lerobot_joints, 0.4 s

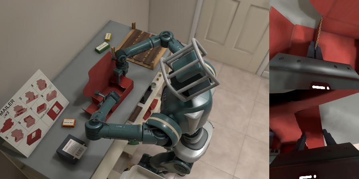R joints 95 26 -101 84 -83 79 -124, 514 -99 76, 0 5 -100, 1 -100 -5, 58. L joints 92 33 -114 108 -133 64 -89, 528 118 23, 57 0 -82, 0 -100 -1, 2. Torso joints 368. Base. Camera -162 762 1365, 34 -51 -79, -84 -55 0
{"right_j1.pos": 95.0, "right_j2.pos": 26.2, "right_j3.pos": -101.2, "right_j4.pos": 84.0, "right_j5.pos": -82.8, "right_j6.pos": 79.0, "right_j7.pos": -123.7, "right_grip.pos": 53, "left_j1.pos": 92.3, "left_j2.pos": 32.7, "left_j3.pos": -113.6, "left_j4.pos": 107.6, "left_j5.pos": -133.3, "left_j6.pos": 64.2, "left_j7.pos": -88.7, "left_grip.pos": 2, "t1.pos": 368.2, "forward.pos": 0.0, "left.pos": 0.0, "turn_left.pos": 0.0}

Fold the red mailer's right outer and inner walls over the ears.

{"right_j1.pos": 96.1, "right_j2.pos": 25.5, "right_j3.pos": -102.9, "right_j4.pos": 83.2, "right_j5.pos": -81.9, "right_j6.pos": 78.5, "right_j7.pos": -124.0, "right_grip.pos": 50, "left_j1.pos": 91.8, "left_j2.pos": 32.2, "left_j3.pos": -115.0, "left_j4.pos": 106.7, "left_j5.pos": -134.3, "left_j6.pos": 63.4, "left_j7.pos": -88.0, "left_grip.pos": 0, "t1.pos": 367.5, "forward.pos": 0.0, "left.pos": -0.1, "turn_left.pos": 0.0}
